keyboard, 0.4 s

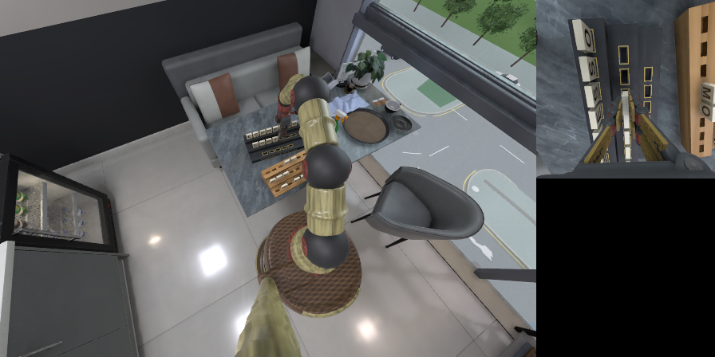R 91 918 756, 0 100 0, 34 0 -94, 11. Base. Camera 1017, 0 90 43, 100 0 0

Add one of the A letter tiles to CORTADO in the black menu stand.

> f15 x3
